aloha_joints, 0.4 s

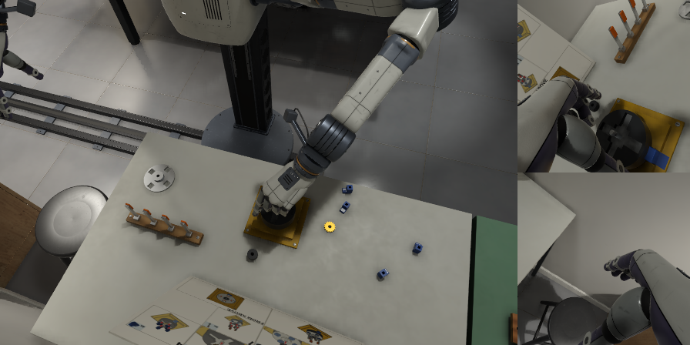R joints 96 58 -68 112 -107 91 -129, 540 -253 291, 0 0 -100, 100 0 0, 96, tips 15 -12 123, 21 106 124, 4 106 125, -13 107 122, -28 104 102. L joints -48 113 29 103 121 -30 -24, 537 335 97, -1 -8 -100, -80 59 -4, 72, tips 15 12 123, 17 -106 124, 5 -44 81, -10 -40 65, -22 -39 60. Torso joints 626. Camera 850 448 834, -44 -21 -87, -32 94 -7
[-0.839, 1.976, 0.514, 1.799, 2.120, -0.519, -0.420, 0.75, 0.015, 0.012, 0.123, 0.017, -0.106, 0.124, 0.005, -0.044, 0.081, -0.010, -0.040, 0.065, -0.022, -0.039, 0.060, 1.676, 1.016, -1.193, 1.959, -1.859, 1.591, -2.254, 1.00, 0.015, -0.012, 0.123, 0.021, 0.106, 0.124, 0.004, 0.106, 0.125, -0.013, 0.107, 0.122, -0.028, 0.104, 0.102, 0.626]

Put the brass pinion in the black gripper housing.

[-0.813, 1.973, 0.487, 1.805, 2.096, -0.508, -0.377, 0.61, 0.015, -0.001, 0.124, 0.016, -0.097, 0.125, 0.006, -0.044, 0.075, -0.010, -0.040, 0.066, -0.022, -0.039, 0.060, 1.677, 1.016, -1.193, 1.960, -1.859, 1.591, -2.254, 1.00, 0.015, -0.012, 0.123, 0.021, 0.106, 0.124, 0.004, 0.106, 0.125, -0.013, 0.107, 0.122, -0.028, 0.104, 0.102, 0.626]
